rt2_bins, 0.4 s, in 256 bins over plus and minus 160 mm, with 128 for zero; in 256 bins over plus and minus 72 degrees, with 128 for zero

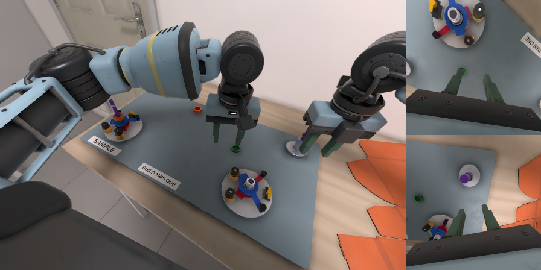R 540 -128 104, 1 0 -100, 21 -98 0, 39. L 508 78 89, 0 0 -100, -24 97 0, 47. Base. Head 22 47. Camera 216 29 413, 63 26 -73, 38 -93 0

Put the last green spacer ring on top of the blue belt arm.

0 130 196 113 128 128 128 164 181 178 124 128 128 133 146 128 128 128 128 128
